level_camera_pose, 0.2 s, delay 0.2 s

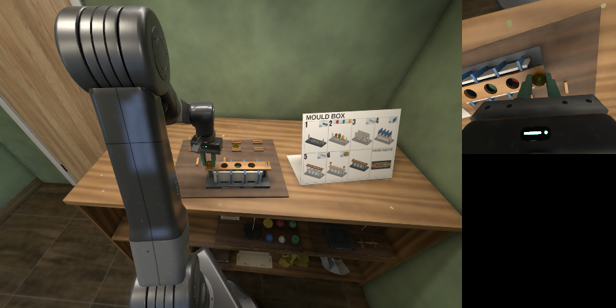R -90 532 536, 0 100 -1, -98 0 17, 27. Base. Head -34 42. Camera 1489, 0 67 74, 100 0 0
R478633384500600499402500517027 B500500500 E500500

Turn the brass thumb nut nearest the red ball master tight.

R478633384500600500452500587021
